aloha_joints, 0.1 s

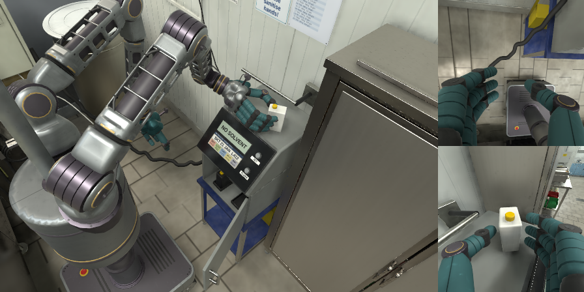R joints -23 64 -2 91 -93 85 -124, 817 -182 1193, 44 -83 -34, -88 -47 0, 76, tips 0 -54 232, 37 51 235, 0 51 235, -37 51 235. L joints 6 62 -24 125 -30 -23 104, 498 293 803, 20 -10 -97, 2 -99 11, 71, tips 0 51 232, 37 -48 235, 0 -48 235, -37 -48 235. Torso joints 288. Camera 29 -739 2083, 43 48 -77, 77 -64 3
[0.108, 1.082, -0.423, 2.178, -0.515, -0.400, 1.810, 0.35, 0.000, 0.051, 0.232, 0.037, -0.048, 0.235, 0.000, -0.048, 0.235, -0.037, -0.048, 0.235, -0.393, 1.119, -0.032, 1.589, -1.617, 1.482, -2.159, 0.38, 0.000, -0.054, 0.232, 0.037, 0.051, 0.235, 0.000, 0.051, 0.235, -0.037, 0.051, 0.235, 0.288]

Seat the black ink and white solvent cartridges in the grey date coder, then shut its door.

[0.108, 1.082, -0.423, 2.178, -0.515, -0.400, 1.810, 0.35, 0.000, 0.051, 0.232, 0.037, -0.049, 0.235, 0.000, -0.048, 0.235, -0.037, -0.048, 0.235, -0.393, 1.118, -0.033, 1.589, -1.617, 1.481, -2.159, 0.36, 0.000, -0.051, 0.232, 0.037, 0.048, 0.235, 0.000, 0.048, 0.235, -0.037, 0.048, 0.235, 0.288]
